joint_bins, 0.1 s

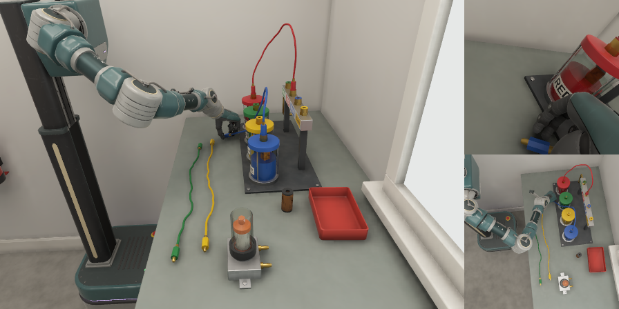R joints 60 35 -92 97 40 -35 41, 519 31 819, -1 14 -99, 76 64 8, 28, tips 15 25 124, 24 69 125, 6 69 125, -10 41 66, -21 39 60. Torso joints 748. Base. Camera 539 -1080 1356, 0 87 -49, 100 -2 -5

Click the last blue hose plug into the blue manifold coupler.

128 128 128 128 128 128 128 70 128 129 129 128 126 128 128 126 128 128 128 128 128 128 128 128 128 128 128
